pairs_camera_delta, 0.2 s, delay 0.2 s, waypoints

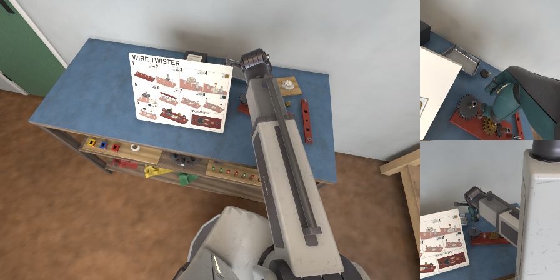R 179 -249 864, 0 46 89, 48 -78 40, 26, tips 15 27 122, 23 68 123, 6 68 123, -9 32 78, -18 32 70. Base. Head 34 63. Camera 1663, 0 -45 -89

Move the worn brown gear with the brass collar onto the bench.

position x=+67 y=+53 z=+26 rotation rx=-0.2 ry=-0.2 rz=+0.2 grip=+25 thumb thumb_x=+0 thumb_y=-12 thumb_z=+0 index index_x=+0 index_y=+13 index_z=+0 middle middle_x=+0 middle_y=+13 middle_z=+0 ring ring_x=+0 ring_y=+0 ring_z=-1 little little_x=+0 little_y=+0 little_z=+1 | base forward=+0 left=+0 turn_left=+0.0
